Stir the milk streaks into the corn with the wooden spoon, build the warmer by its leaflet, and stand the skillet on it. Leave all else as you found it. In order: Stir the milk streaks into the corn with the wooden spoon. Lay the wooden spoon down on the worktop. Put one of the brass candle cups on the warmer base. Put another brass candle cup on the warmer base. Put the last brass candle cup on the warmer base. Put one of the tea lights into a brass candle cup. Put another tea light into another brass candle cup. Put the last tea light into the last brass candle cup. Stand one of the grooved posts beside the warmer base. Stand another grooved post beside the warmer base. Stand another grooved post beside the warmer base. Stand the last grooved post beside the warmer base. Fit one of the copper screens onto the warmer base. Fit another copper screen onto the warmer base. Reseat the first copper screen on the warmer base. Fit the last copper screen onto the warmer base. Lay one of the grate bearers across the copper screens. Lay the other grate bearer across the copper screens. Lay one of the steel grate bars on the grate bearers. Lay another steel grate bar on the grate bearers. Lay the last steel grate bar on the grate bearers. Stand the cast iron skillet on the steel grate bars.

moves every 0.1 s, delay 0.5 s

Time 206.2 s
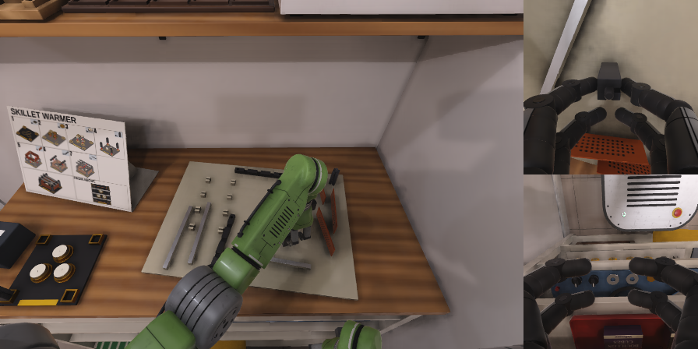C549 R549704268500600501400500499034t519475630i518525631m482525631r482475630e555628192 L524659339499600500470499595017t518514647i518481646m482494644r482508644e478609278 E500549

L500487499
L500482499
L499484499
hold
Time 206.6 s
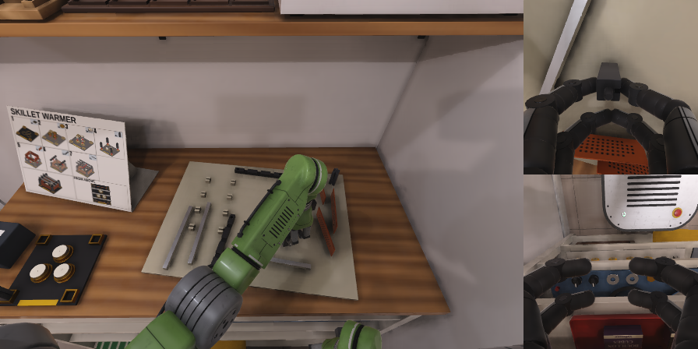C549 R549704268500600501400500499034t519475630i518525631m482525631r482475630e555628192 L524659339499600500470500595015t518513646i518482646m482496643r482506643e478609278 E500549

hold
hold
hold
hold
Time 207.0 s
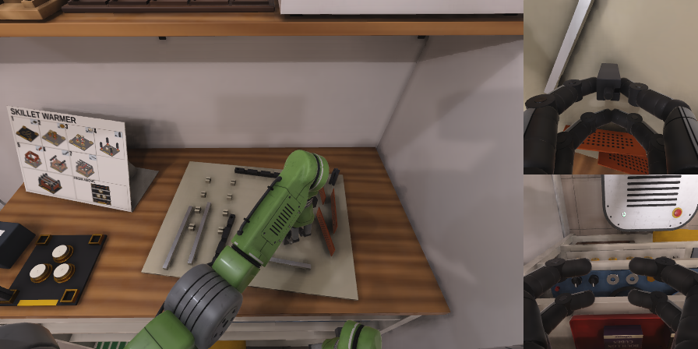C549 R549704268500600501400500499034t519475630i518525631m482525631r482475630e555628192 L524653339499600501470499595015t518513646i518482646m482496643r482506643e478606279 E500549

L498499499
hold
hold
hold
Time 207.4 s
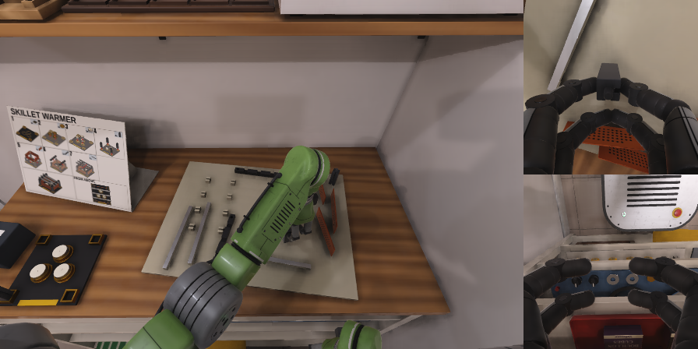C549 R549704268500600501400500499034t519475630i518525631m482525631r482475630e555628192 L524653339499600500470499595015t518513646i518482646m482496643r482506643e478606279 E500549

L499489499
L499480499
L500480499
L500486499
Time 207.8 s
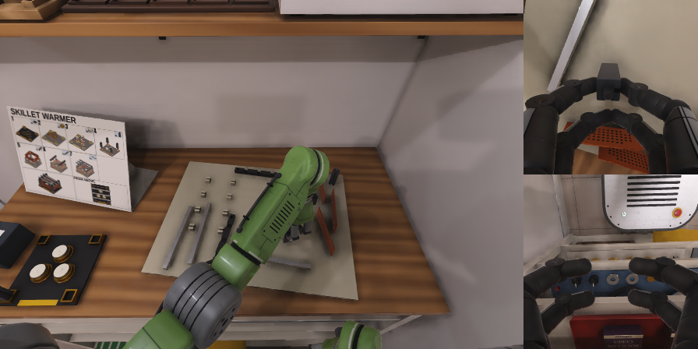C549 R549704268500600501400500499034t519475630i518525631m482525631r482475630e555628192 L523653339499600500470499595015t518513646i518482646m482496643r482506643e478606279 E500549

L499492499
hold
hold
hold
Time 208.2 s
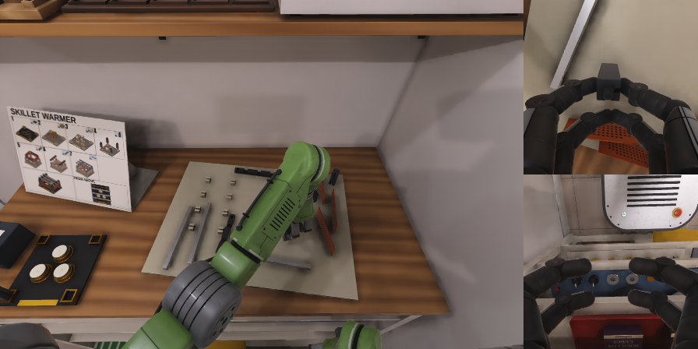C549 R549704268500600501400500499034t519475630i518525631m482525631r482475630e555628192 L523648339500600500469499595015t518513646i518482646m482496643r482506643e478603279 E500549

B500496500
B499485500
B498471501
B498461501
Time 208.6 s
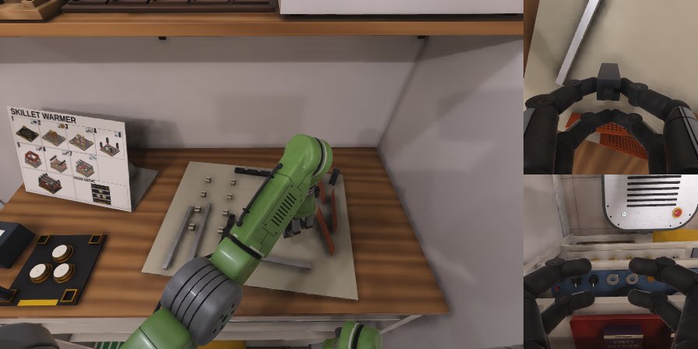C549 R549704268500600501400500499034t519475630i518525631m482525631r482475630e555628192 L523645339499600500470499595015t518513646i518482646m482496643r482506643e478602279 E500549

B498459501
B498464501
B499476500
hold
